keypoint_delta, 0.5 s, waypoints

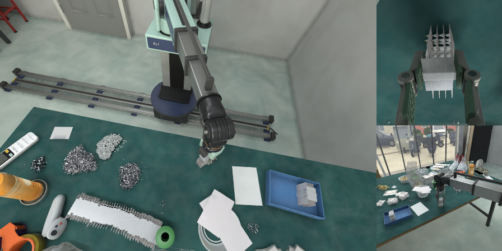R 118 648 235, 0 100 0, 60 0 -80, 35. Base. Camera 693, 6 86 50, 100 -7 0

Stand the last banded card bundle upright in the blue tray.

R500430500508500490492500510 B500501500
